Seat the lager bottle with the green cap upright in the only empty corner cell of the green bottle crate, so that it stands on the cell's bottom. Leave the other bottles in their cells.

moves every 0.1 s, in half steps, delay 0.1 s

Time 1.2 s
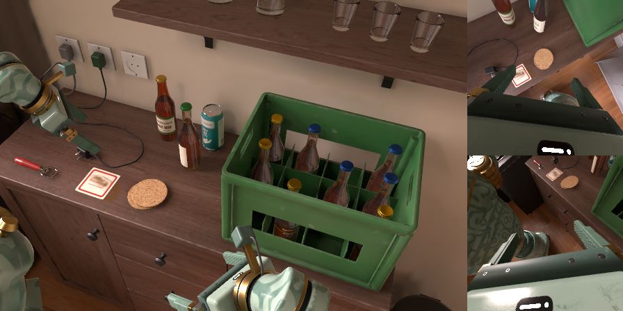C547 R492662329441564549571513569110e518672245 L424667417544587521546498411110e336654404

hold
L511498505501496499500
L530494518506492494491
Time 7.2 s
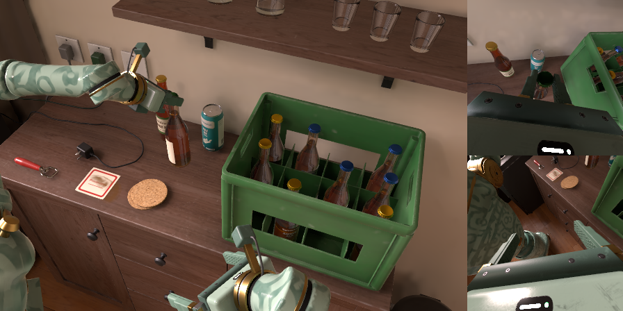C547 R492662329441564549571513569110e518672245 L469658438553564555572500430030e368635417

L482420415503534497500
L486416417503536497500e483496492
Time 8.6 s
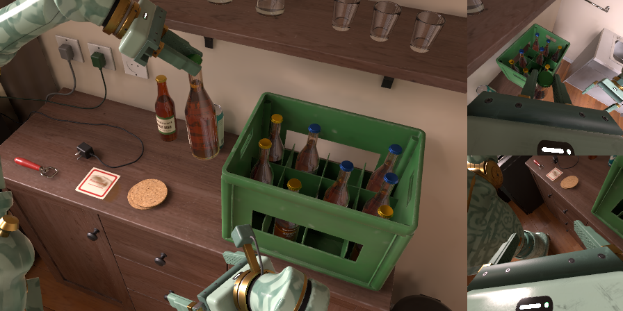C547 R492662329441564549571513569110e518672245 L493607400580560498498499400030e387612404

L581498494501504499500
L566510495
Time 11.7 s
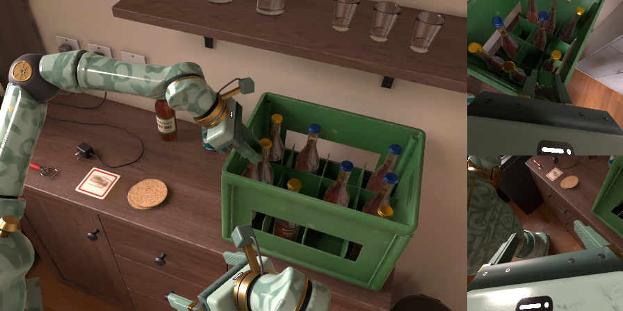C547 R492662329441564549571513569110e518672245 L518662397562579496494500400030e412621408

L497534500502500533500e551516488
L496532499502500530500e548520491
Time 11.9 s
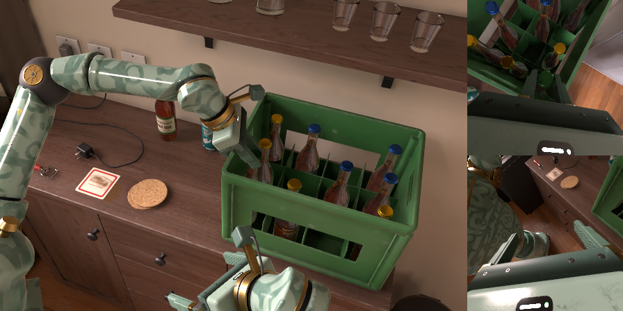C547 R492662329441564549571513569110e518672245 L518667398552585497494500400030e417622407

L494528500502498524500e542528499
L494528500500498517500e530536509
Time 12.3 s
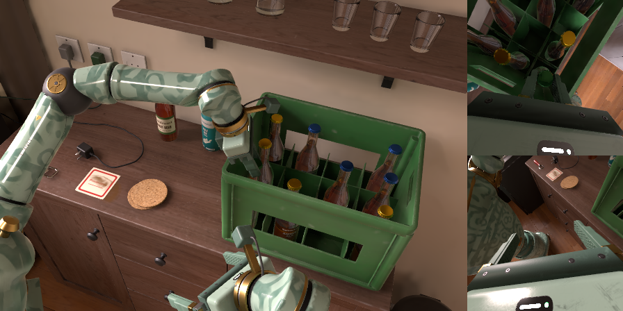C547 R492662329441564549571513569110e518672245 L518674398536593498495500400030e425628407

L499516499498500487500e482524524
L496512499e492512511
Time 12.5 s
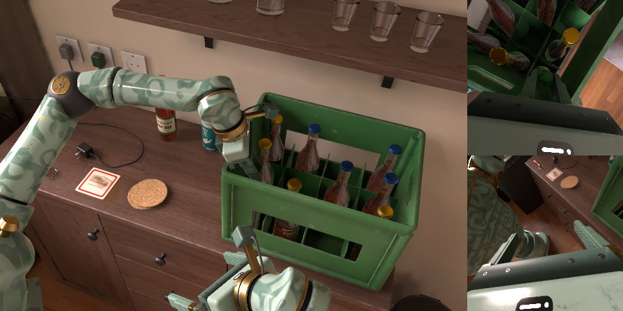C547 R492662329441564549571513569110e518672245 L518677398540592498495501400030e424632410

Le494502503
hold
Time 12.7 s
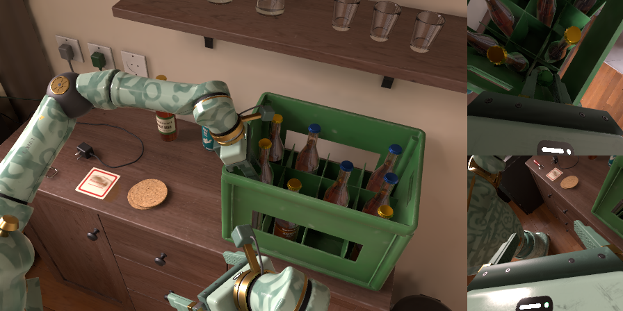C547 R492662329441564549571513569110e518672245 L518679398542591497495500400030e423634412

hold
L499498499
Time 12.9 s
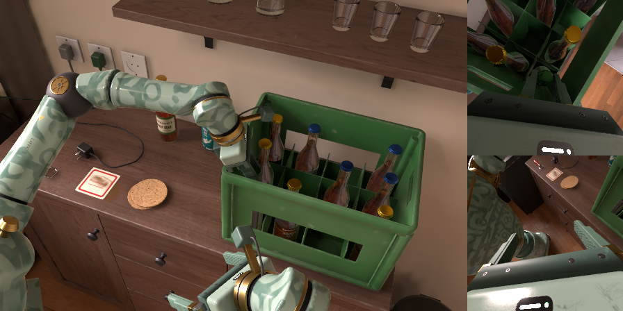C547 R492662329441564549571513569110e518672245 L518679398542591498495500400030e423633412

L499500499500500500510
L499500499500500500508
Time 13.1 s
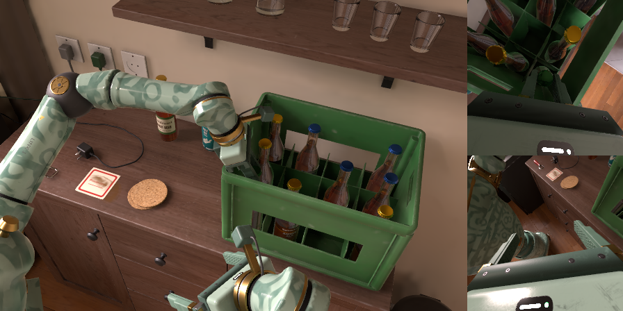C547 R492662329441564549571513569110e518672245 L518679398542591498495500400031e423633412

L499498499
hold
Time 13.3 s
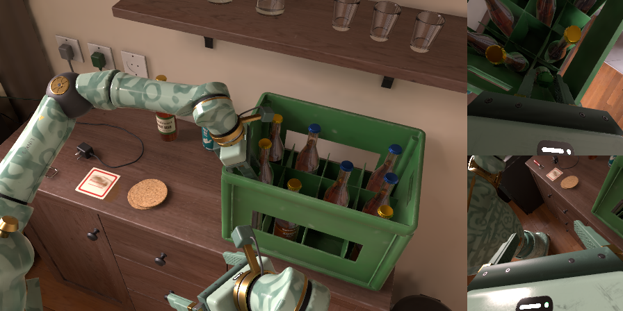C547 R492662329441564549571513569110e518672245 L518679398542591498495500400038e423633412

L499492499
L497478500
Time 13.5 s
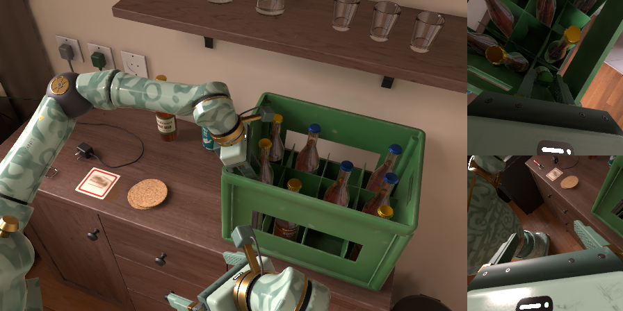C547 R492662329441564549571513569110e518672245 L518679398542591497495500400038e423633412

L496458499501500499500
L490438499500500492500
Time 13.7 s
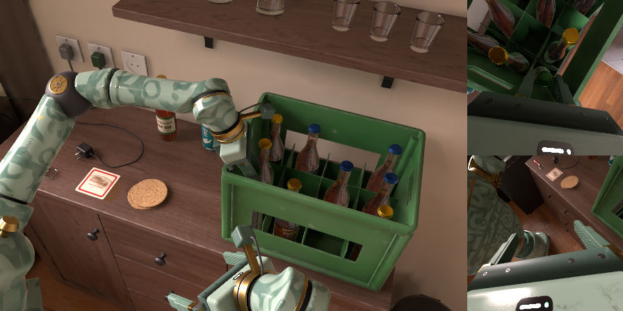C547 R492662329441564549571513569110e518672245 L518676398542591498495500400038e423632411

L486426500500500486503
L482428502500500477500
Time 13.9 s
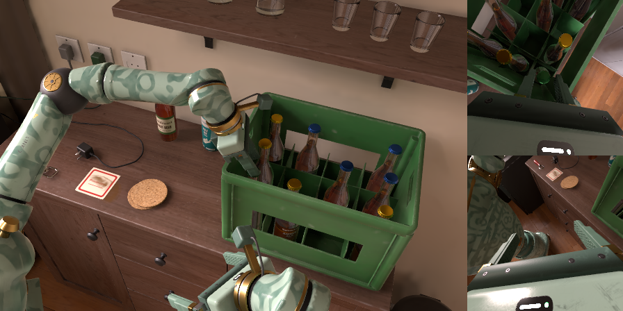C547 R492662329441564549571513569110e518672245 L516667398547588498495500400041e419629411

L480434500498502470510
L475440500498502467500e440514531
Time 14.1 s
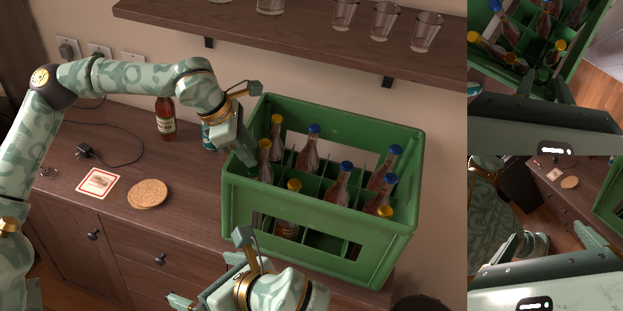C547 R492662329441564549571513569110e518672245 L515662398553584498495500400051e417628412

L467440502498500467510
L459444502498500470500
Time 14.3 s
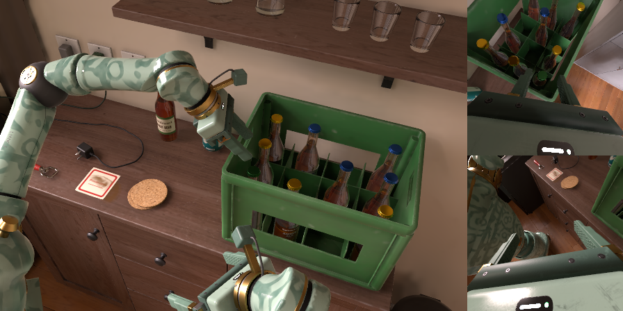C547 R492662329441564549571513569110e518672245 L512656398563577497494500400061e410629415

L452446501498500473500
L453456502498500482500
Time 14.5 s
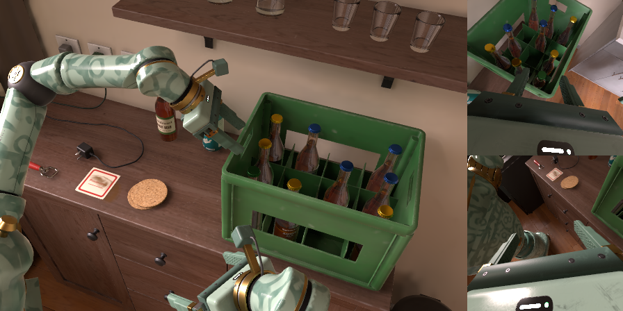C547 R492662329441564549571513569110e518672245 L508650398571570496494500400061e403631418

L459470502498500490500
L477486500
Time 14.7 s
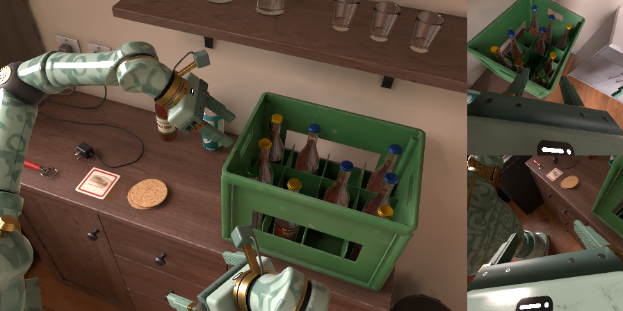C547 R491662329441564549571513569110e518672245 L503645399575566496494500400061e397633419

L492494500
L499498499500500500500
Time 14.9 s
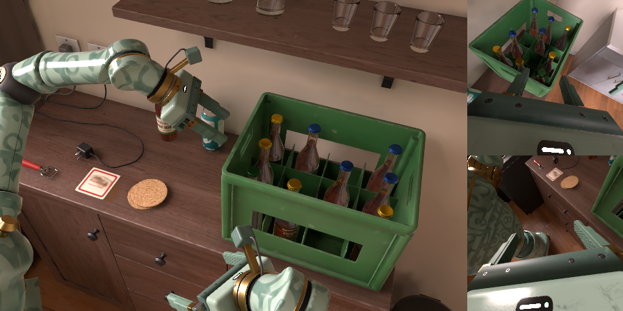C547 R492662329441564549571513569110e518672245 L501644399576565496494500400061e394633420

hold
hold
